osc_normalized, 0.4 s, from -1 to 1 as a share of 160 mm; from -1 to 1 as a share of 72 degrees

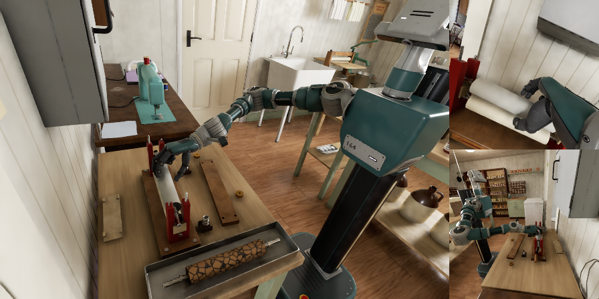R 654 -215 862, 49 30 -82, 86 1 51, 53, tips 15 13 124, 24 81 125, 6 80 125, -10 40 65, -22 39 59. Base. Camera 765 343 1339, -40 -74 -55, -90 42 10

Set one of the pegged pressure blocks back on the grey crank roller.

[-0.170, -0.130, 0.141, 0.032, 0.049, -0.097, 0.11, -0.001, 0.033, 0.000, -0.001, -0.030, 0.000, -0.001, -0.034, -0.001, 0.000, 0.000, 0.000, 0.000, 0.000, 0.000, 0.000, 0.000, 0.000]
